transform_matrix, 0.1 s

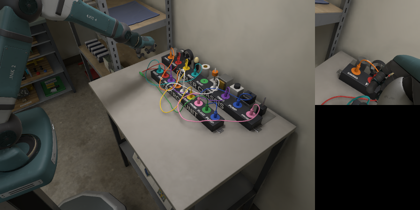R 614 343 994, 4 30 -95, 98 18 10, 11, tips 18 29 107, 17 65 108, 7 43 74. Base. Camera 349 -540 1537, 23 69 -69, 92 -38 -8
matrix: -0.206 0.978 0.045 0.614 0.936 0.183 0.301 0.343 0.286 0.104 -0.953 0.994; gripper: 0.011; thumb: 0.018 0.029 0.107; index: 0.017 0.065 0.108; middle: 0.007 0.043 0.074
base: 0.000 0.000 0.000

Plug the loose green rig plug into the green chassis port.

matrix: -0.147 0.989 0.003 0.597 0.927 0.136 0.349 0.362 0.345 0.054 -0.937 0.952; thumb: 0.017 0.028 0.106; middle: 0.007 0.044 0.073
